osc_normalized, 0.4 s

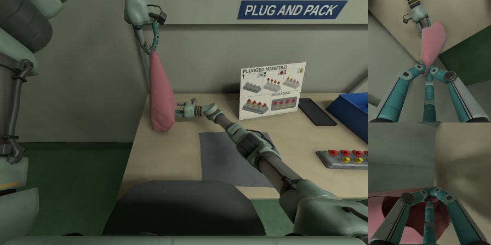R 672 75 77, 30 93 -23, -45 -8 -89, 0, tips 0 -6 148, 6 3 149, -9 5 149. L 624 131 425, 18 0 -98, -98 11 -18, 0, tips 0 3 148, 8 -7 148, -7 -4 148. Base. Head 0 48. Camera 107 0 602, 66 0 -75, 0 -100 0

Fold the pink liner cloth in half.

[-0.154, -0.129, 0.096, -0.259, 0.040, 0.052, 0.77, 0.000, 0.000, 0.000, 0.000, 0.000, 0.000, 0.000, 0.000, 0.000, -0.140, 0.097, 0.010, 0.030, 0.030, -0.342, 0.82, 0.000, 0.000, 0.000, 0.000, 0.000, 0.000, 0.000, 0.000, 0.000, 0.000, 0.000, 0.000, 0.000, 0.000]
